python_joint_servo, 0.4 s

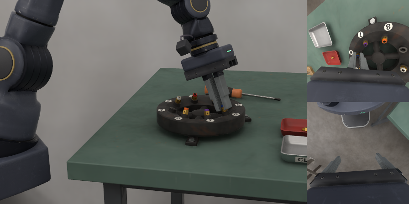R joints -31 26 21 75 -21 97 52, 377 12 294, 0 0 -100, 0 100 0, 110. L joints 38 6 -36 108 25 36 25, 236 596 62, 34 16 -93, -82 -43 -38, 10. Torso joints 466. Camera 1119 -15 408, -85 43 -30, 45 89 -2
right.servo_j([-0.544, 0.450, 0.372, 1.303, -0.374, 1.696, 0.909])
right.gripper.move(0.110)
left.servo_j([0.665, 0.100, -0.630, 1.877, 0.429, 0.630, 0.434])
left.gripper.move(0.010)
torso.move(0.466)

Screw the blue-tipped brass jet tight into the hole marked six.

left.servo_j([0.747, 0.099, -0.543, 1.871, 0.410, 0.633, -0.444])
left.gripper.move(0.008)
